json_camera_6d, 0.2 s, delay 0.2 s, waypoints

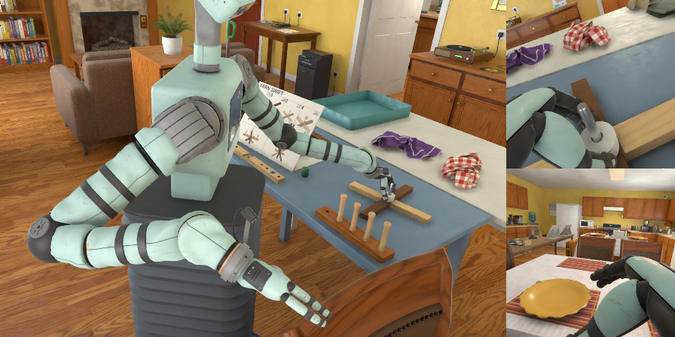R 86 216 662, 70 55 45, 43 18 -88, 81, tips 13 -10 103, 18 89 104, 3 90 105. L 506 99 1517, 29 94 18, -65 33 -68, 33, tips 13 -15 105, 20 -60 106, 6 -61 106. Base. Camera 1606, 5 -88 -47
{"right": {"position": [0.086, 0.216, 0.662], "rotation": [0.568, -0.815, 0.115, 0.431, 0.175, -0.885], "gripper": 0.081, "thumb": [0.013, -0.010, 0.103], "index": [0.018, 0.089, 0.104], "middle": [0.003, 0.090, 0.105]}, "left": {"position": [0.506, 0.099, 1.517], "rotation": [0.699, -0.078, -0.711, -0.653, 0.334, -0.680], "gripper": 0.033, "thumb": [0.013, -0.015, 0.105], "index": [0.020, -0.060, 0.106], "middle": [0.006, -0.061, 0.106]}, "base": [0.000, 0.000, 0.000]}

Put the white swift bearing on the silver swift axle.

{"right": {"position": [0.086, 0.216, 0.662], "rotation": [0.567, -0.815, 0.116, 0.431, 0.174, -0.885], "gripper": 0.081, "thumb": [0.013, -0.010, 0.103], "index": [0.018, 0.089, 0.104], "middle": [0.003, 0.090, 0.105]}, "left": {"position": [0.507, 0.098, 1.517], "rotation": [0.699, -0.078, -0.711, -0.653, 0.334, -0.680], "gripper": 0.038, "thumb": [0.014, -0.011, 0.105], "index": [0.019, -0.063, 0.106], "middle": [0.006, -0.063, 0.106]}, "base": [0.000, 0.000, 0.000]}
